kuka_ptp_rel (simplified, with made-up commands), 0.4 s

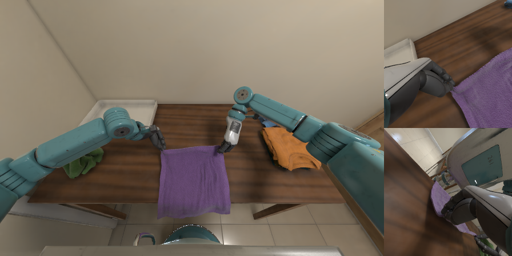R joints 72 28 -72 71 112 -100 -126, 443 -128 887, -3 30 -95, -96 25 11, 0, tips 12 47 122, 22 51 124, 3 56 125. L joints 54 45 -59 117 53 -77 71, 445 126 888, -29 -34 -89, -95 0 31, 0, tips 14 -45 122, 22 -52 125, 4 -49 123. Torso joints 300. Base. Head 0 49. Camera 150 0 1353, 66 0 -75, 0 -100 0

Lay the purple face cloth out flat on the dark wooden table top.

R: PTP_REL {A1 -0.05, A2 0.22, A3 0.03, A4 0.51, A5 0.02, A6 0.13, A7 0.24}
L: PTP_REL {A1 -0.05, A2 0.11, A3 0.02, A4 0.32, A5 -0.09, A6 -0.07, A7 0.18}
SET_base({forward 64.9, left 0.0, turn_left -0.04})
